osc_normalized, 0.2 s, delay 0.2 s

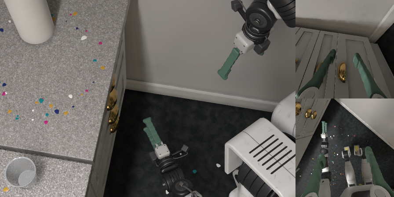R 425 86 755, 0 0 -100, 0 -100 0, 124. L 573 290 220, 97 -22 -14, -13 4 -99, 57. Camera 113 678 1818, 32 -26 -91, -58 -81 3

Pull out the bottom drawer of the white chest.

[0.000, 0.000, 0.000, 0.000, 0.000, 0.000, -1.00, 0.170, 0.160, -0.027, -0.005, 0.004, 0.007, 0.08]
